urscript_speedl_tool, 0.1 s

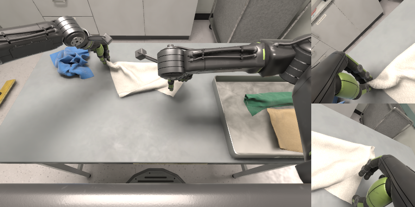R 74 453 375, 0 100 1, 48 -1 88, 42, tips 15 18 124, 24 75 125, 6 76 125, -10 40 66, -22 39 60. L -222 460 515, 0 100 0, -15 0 -99, 0, tips 15 -35 126, 27 -49 125, 6 -50 127, -10 -43 56, -22 -41 51. Base. Head 0 58. Camera 1325, 0 85 53, 100 0 0

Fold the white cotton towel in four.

speedl(in_tool([-0.004, 0.007, 0.020, 0.00, -0.01, 0.05]), a=5) # right
rq_move(143) # right
set_thumb([0.000, 0.000, 0.000]) # right
set_index([0.000, 0.000, 0.000]) # right
set_middle([0.000, 0.000, 0.000]) # right
set_ring([0.000, 0.000, 0.000]) # right
set_little([0.000, 0.000, 0.000]) # right
speedl(in_tool([0.000, 0.000, 0.000, 0.00, 0.00, 0.00]), a=5) # left
rq_move(255) # left
set_thumb([0.000, 0.000, 0.000]) # left
set_index([0.000, 0.000, 0.000]) # left
set_middle([0.000, 0.000, 0.000]) # left
set_ring([0.000, 0.000, 0.000]) # left
set_little([0.000, 0.000, 0.000]) # left
set_base([0.000, 0.000, 0.00])
set_head([0.00, 0.00])
